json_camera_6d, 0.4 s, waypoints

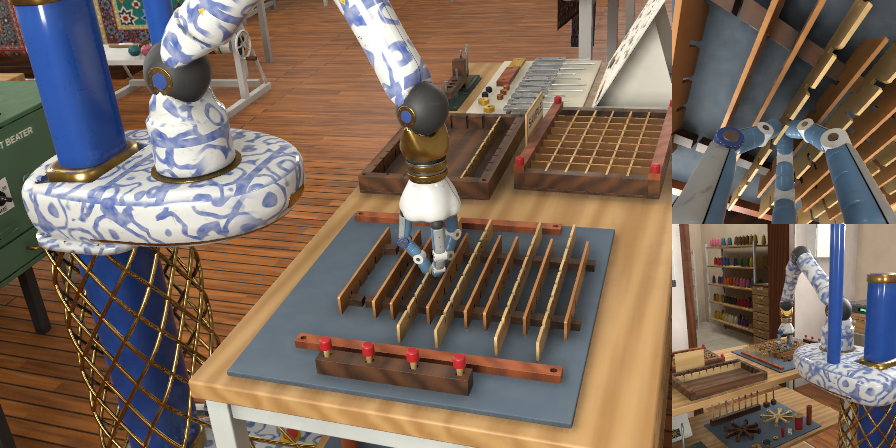R 151 64 1279, 12 89 43, 92 6 -39, 2, tips 0 -12 147, 8 5 146, -5 4 146. Base. Camera 671, -12 -89 -44
{"arm": {"position": [0.151, 0.064, 1.279], "rotation": [0.376, -0.445, 0.813, 0.918, 0.063, -0.390], "gripper": 0.002, "thumb": [0.000, -0.012, 0.147], "index": [0.008, 0.005, 0.146], "middle": [-0.005, 0.004, 0.146]}, "base": [0.000, 0.000, 0.000]}

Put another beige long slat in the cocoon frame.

{"arm": {"position": [0.150, 0.053, 1.274], "rotation": [0.376, -0.445, 0.813, 0.918, 0.060, -0.392], "gripper": 0.005, "thumb": [0.000, 0.005, 0.138], "index": [-0.010, -0.006, 0.133], "middle": [0.011, -0.007, 0.133]}, "base": [0.000, 0.000, -0.001]}
